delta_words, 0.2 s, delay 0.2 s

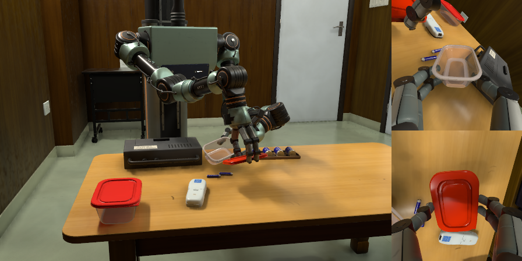R 146 327 988, 17 96 -21, 30 -25 -92, 79, tips 0 -50 146, 12 46 146, -12 46 147. L 111 355 1155, -80 43 -42, -59 -50 63, 55, tips 0 36 145, 12 -38 146, -12 -33 147. Base. Camera 420, 0 24 97, 100 0 0

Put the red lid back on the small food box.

R right 15 up 5 tipnear 5 ccw 27 tipleft 5 close 15t500530496i500476497m500477497 L right 26 down 12 near 31 tipnear 15 ccw 2 tipright 8 close 15t500466489i500529493m500528492 B500500500
